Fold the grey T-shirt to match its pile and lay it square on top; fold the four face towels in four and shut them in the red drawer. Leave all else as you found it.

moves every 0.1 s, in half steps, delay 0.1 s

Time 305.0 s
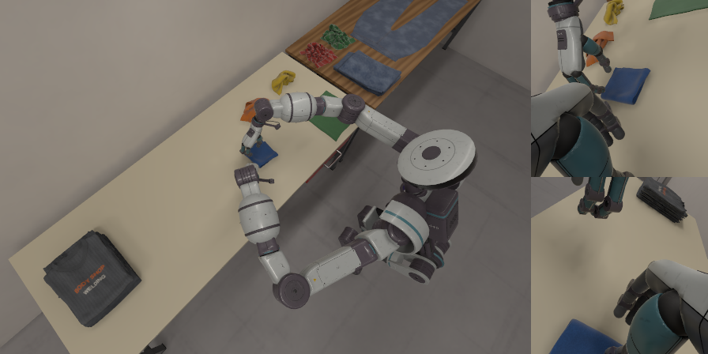C565 R495814440510599509427514434043t521526653i530590654m506590655e617767471 L495797382501598483504483402049t521476653i530408654m506407654e531760263

hold
hold
B500499500
B500496500
B501492500
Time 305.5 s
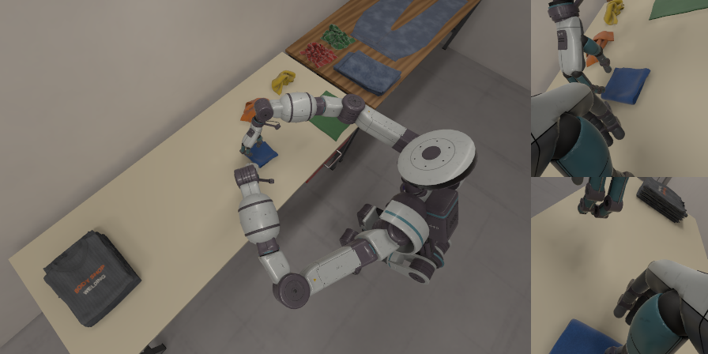C565 R495814440510599509427514434043t521526653i530590654m506590655e617767472 L495797382501598483504483402049t521476653i530408654m506407654e531760263

B502488500
B502484500
L502500502 B502480500
B502476499
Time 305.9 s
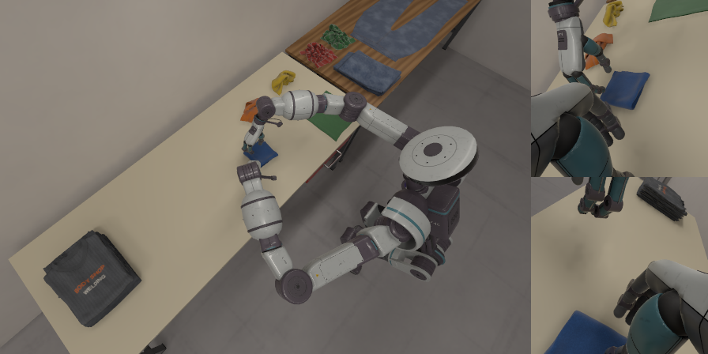C565 R498814444510599509427514434043t521526653i530590654m506590655e619767475 L498797386501599483504483402049t521476653i530408654m506407654e534760266

B503473499
B503470500
B504468500
B504465500
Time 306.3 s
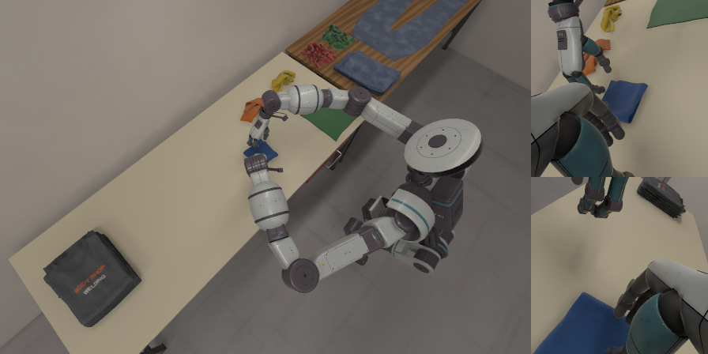C565 R505814453510599509426514434043t521526653i530590654m506590655e626767484 L505797396501598483504483402049t521476653i530408654m506407654e540760275

R500500500 B504463499
B504462499
B504461499
B505460500
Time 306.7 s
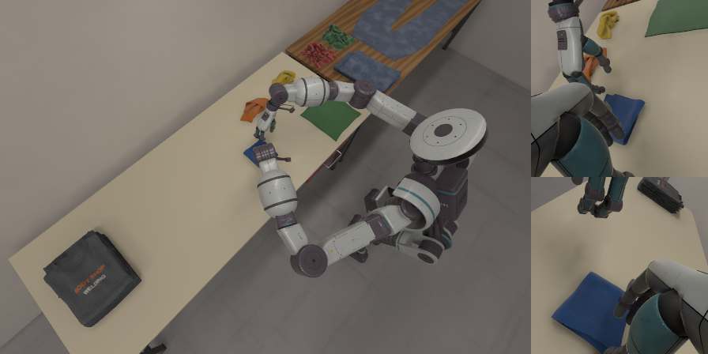C565 R515814466510599509426514434043t521526653i530590654m506590655e635767496 L515796409501598483504483402049t521476653i530408654m506407654e549760287

B505459500
B505459500
B504459499
B504460499
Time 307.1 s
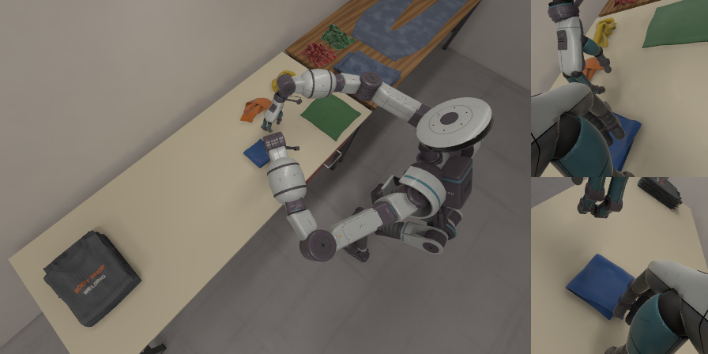C565 R525814480510599509426514434043t521526653i530590654m506590655e645767510 L524797422501598483503483402049t521476653i530408654m506407654e559760301

B504461499
B504463500
B504466500
B504468500
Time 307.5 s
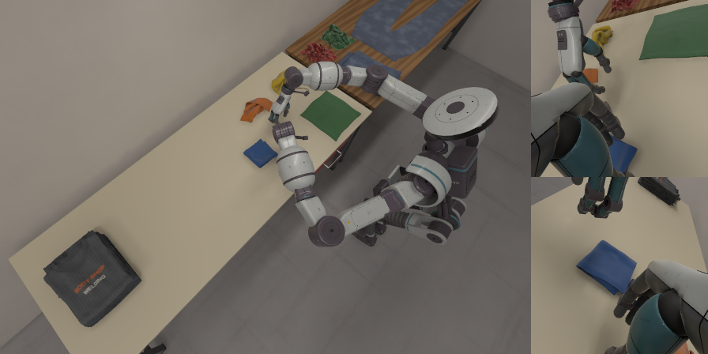C565 R534814493510599509426514434043t521526653i530590654m506590655e655767523 L534796435501598483503483402049t521476653i530408654m506407654e568760314

B504471499
B503473500
B502477500
B502480500
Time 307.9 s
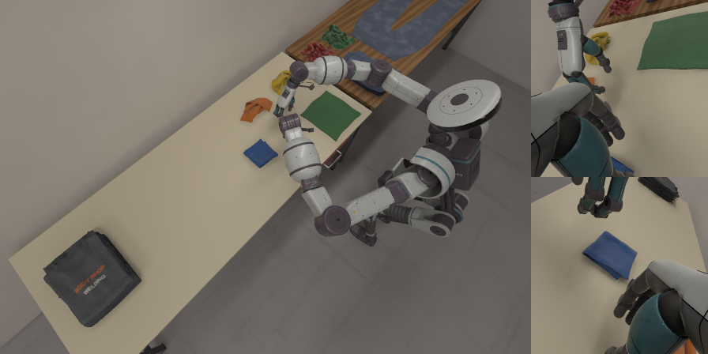C565 R541814503510599509426514434043t521526653i530590654m506590655e662767533 L541797445501598483503483402049t521476653i530408654m506407654e575760325

B502484499
B501488500
B501493500
B501497500
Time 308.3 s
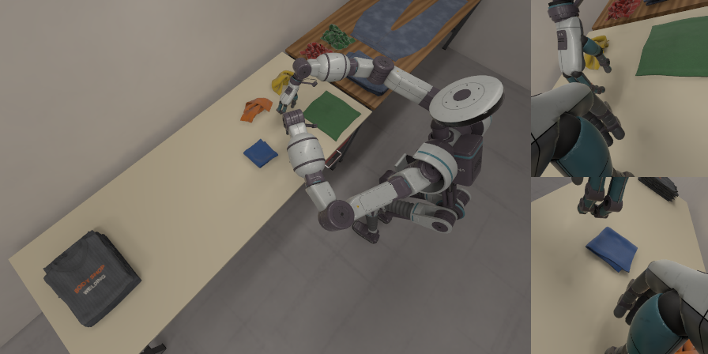C565 R545814508510599509426514434043t521526653i530590654m506590655e666767538 L545797450501598483503482402049t521476653i530408654m506407654e580760330

hold
hold
hold
hold
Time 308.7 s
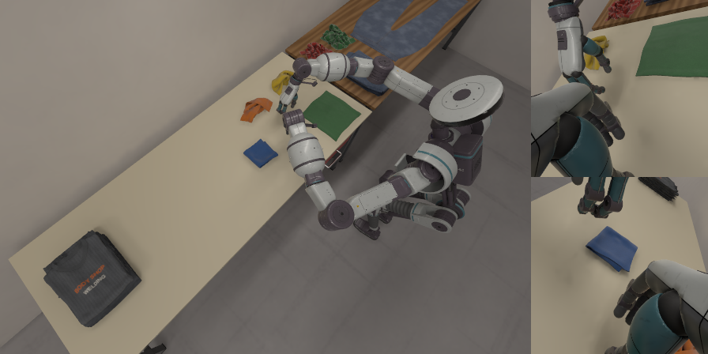C565 R545814508510599509426514434043t521526653i530590654m506590655e667767539 L545797450501598483503483402049t521476653i530408654m506407654e580760331

R534494518500514502500 L525500520502494500500
R565490535499528504500 L548502538502486500500
R585486547499534504500e598490595 L563502549502482502500
R586486545497534504500e596486583 L562502551504482503500
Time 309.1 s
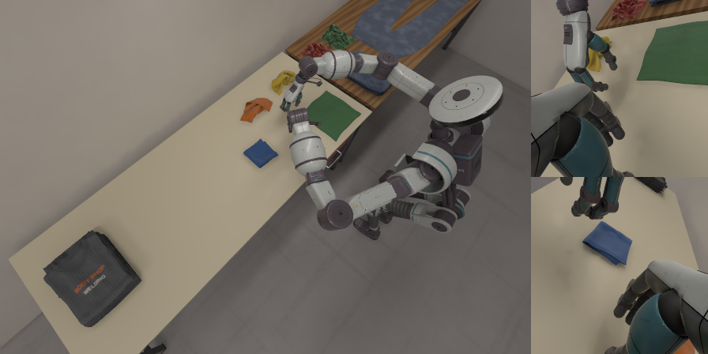C565 R553813512510599508418513444043t521526653i530590654m506590655e674767547 L551797455502599484509484402049t521476653i530408654m506407654e579760332

R581490538497534504500e597484575 L557506546504482501500
R579496536497534504500e592488566 L552510543504482501500
R577494535497534504500e592488558 L551508545504482501500
R579494538497534504500e587484549 L553506545504484501500
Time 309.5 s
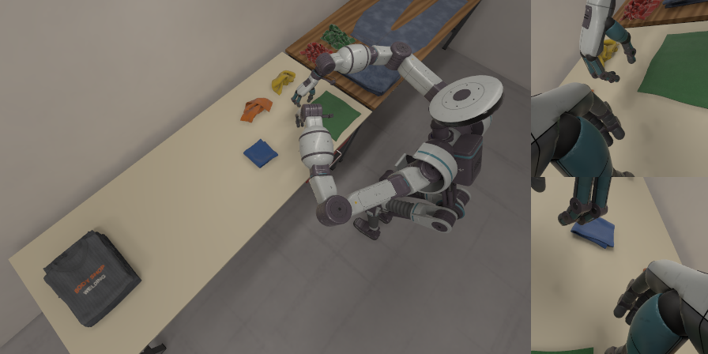C565 R570811520508600505407509465043t521526653i530590654m506590655e694764563 L562798465503599486522486404049t521476653i530408654m506407654e578760335

R580498534497534504500 L554510543504484501500
R578496533497534504500 L548510540504482501500
R576500531498534502500 L546514540504482501500
R574500531498534502500 L544514542504484503500e488490533
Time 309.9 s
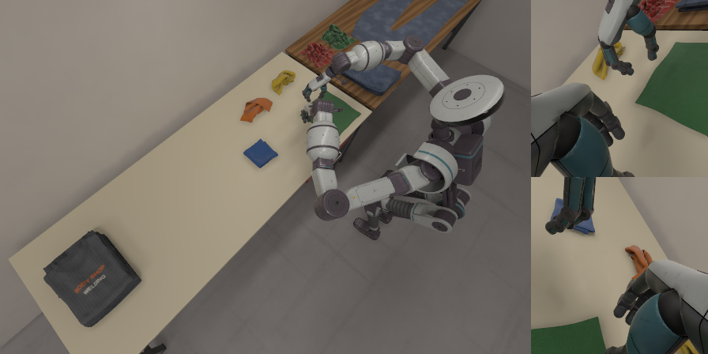C565 R586810527505600501401505489043t521526653i530590654m506590655e712762573 L573800474504599489534488407049t521476653i530408654m506407654e576758341

R574500529500534502500 L544514540504484503500e488490536
R574500529500534502500t500499500i500501500m500501500 L542512539504482501500e488492536
R573500526500534502500 L542514538506482503500e487496538
R571504524502534502500 L538516537505482505500e489492543
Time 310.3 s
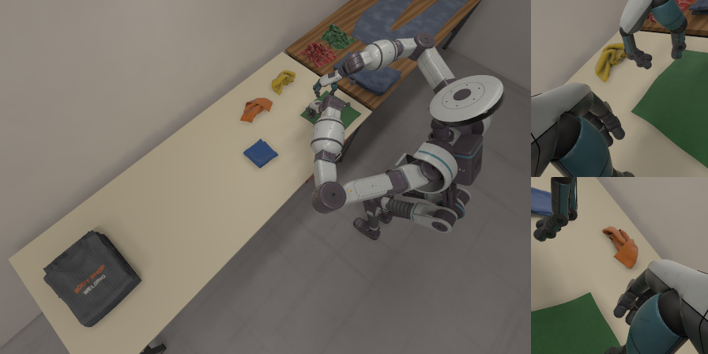C565 R601810533503600500401503513044t521526653i530590654m506591655e728761578 L582803482504600492546491411049t521476653i530408654m506407654e573757348

R571506522502534502500t500499500i500501500 L538520537505480505500
R572512520502534502500i500501500m500501500e559500510 L537522535506480503500
R570514520502534502500t500499500e556496507 L536524537505480505500
R570516516502534502500t500498500i500501500m500501500 L533528534505482505500t500501500m500499500
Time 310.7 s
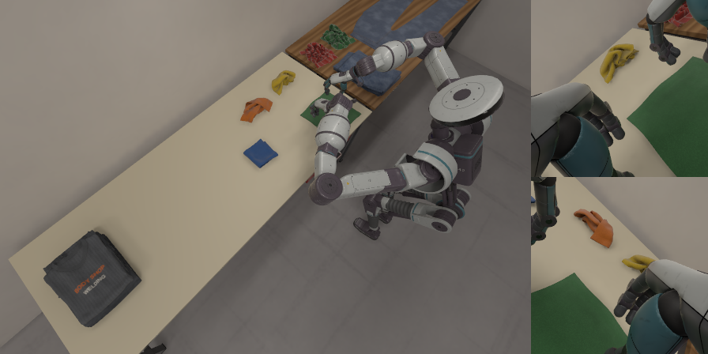C565 R615812537500600500407500537046t521525653i530591654m506591655e742761581 L589807490502600497558496418049t521476653i530408654m506407654e571756358

R570518516502534502500 L533532534505482505500
R569522514502534500500i500501500m500501500 L531532532505480505500
R567522511504534501500i500501500 L531532534505480505500
R563522511504532501500 L526532529505482505500e494504558
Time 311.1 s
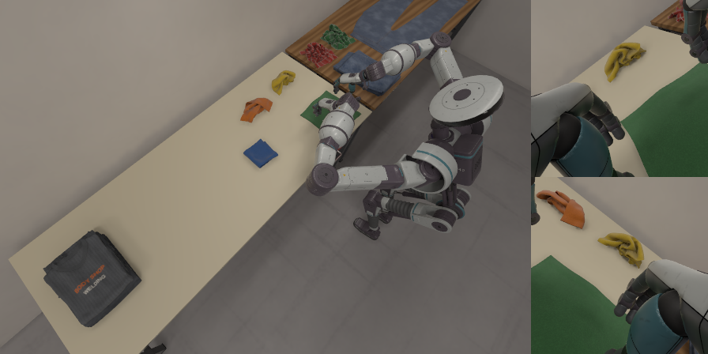C565 R630815540497600501419497559048t521523653i530592654m506592655e753762582 L596813497499600500569501427050t521477653i530408654m506407654e568757369

R541516507502520500500 L515520519504488503500
L507506507
hold
R496500497500500498500
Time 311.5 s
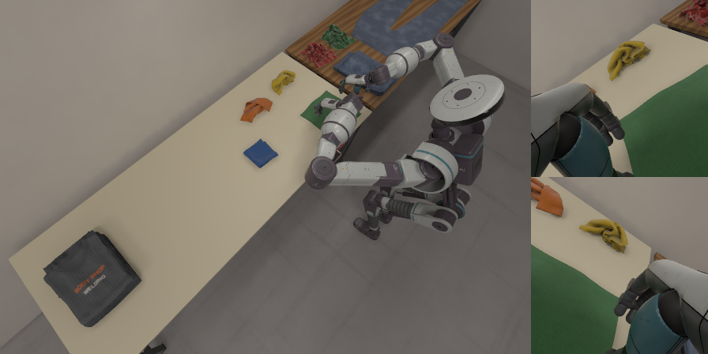C565 R637818542496600502427496568049t521523653i530593654m506593655e758764582 L599816500497600502574504433050t521477653i530408654m506407654e568758377

hold
hold
R499522504 L499524504
R499546508e500518500 L499548506
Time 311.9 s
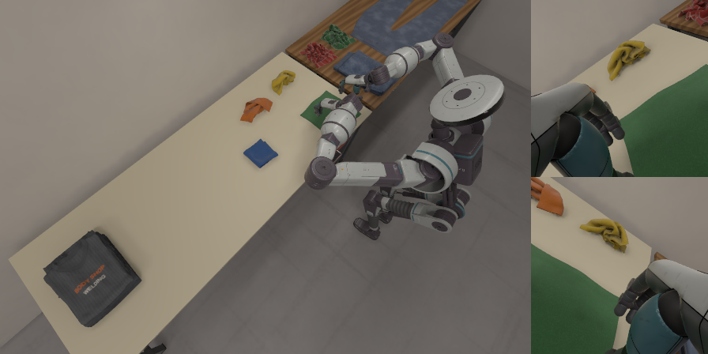C565 R637818541497600503427496568049t521523653i530593654m506593655e758764582 L599817500497600502574504432050t521477653i530408654m506407654e568758377

R498562510e502524500 L499564508
R496560512e500526500 L498560510
R498560510e504530501 L499558508
R499558508e502528500 L499556506
